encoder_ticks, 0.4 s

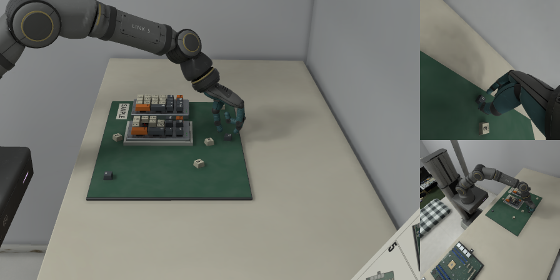R joints -23 43 1 70 -34 42 58, 627 184 36, 0 0 -100, 97 -25 0, 13, tips 12 21 105, 12 58 105, 6 36 61. Torso joints 424. Base. Camera 520 -911 607, 5 87 -48, 100 -4 3
1788,2539,2054,2839,1660,2526,2713,13,12,21,105,12,58,105,6,36,61,424,0,0,2048

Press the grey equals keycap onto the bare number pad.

1787,2543,2051,2841,1657,2518,2717,13,12,21,105,12,58,105,6,36,62,424,0,0,2048
